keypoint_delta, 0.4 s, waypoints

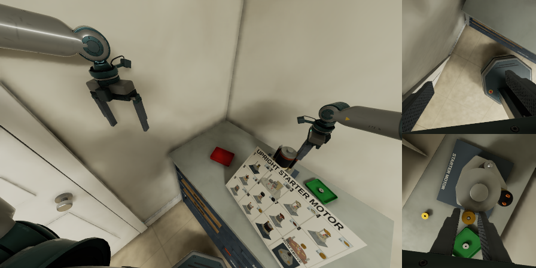R 507 545 432, 0 100 0, 59 0 81, 32. L -274 320 400, 0 100 0, 98 0 -21, 128. Base. Camera 1610, 0 68 73, 100 0 0

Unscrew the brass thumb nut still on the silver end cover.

R500500500527500522471500478 L500500500 B500500500
